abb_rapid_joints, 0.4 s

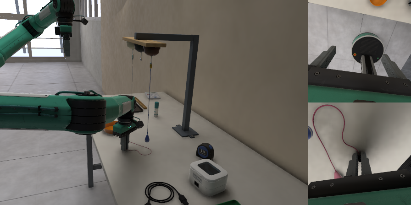R joints 89 20 -104 80 -88 76 -65, 654 -63 15, 0 1 -100, -82 -57 0, 8. L joints 128 49 -91 111 124 -106 67, 448 225 399, 0 0 -100, 0 -100 0, 110. Torso joints 542. Camera 386 -972 548, 38 87 -32, 92 -38 5
T_ROB_R: MoveAbsJ [89.4,19.8,-103.6,79.9,-87.9,75.8,-64.7], vmax, fine, tool0;
T_ROB_R: g_MoveTo 8.0;
T_ROB_L: MoveAbsJ [128.2,49.2,-90.7,110.7,124.2,-106.5,66.5], vmax, fine, tool0;
T_ROB_L: g_MoveTo 110.0;
Set_torso [542.2];

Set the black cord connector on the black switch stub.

T_ROB_R: MoveAbsJ [87.8,27.5,-98.4,87.7,-84.7,69.0,-59.9], vmax, fine, tool0;
T_ROB_R: g_MoveTo 0.2;
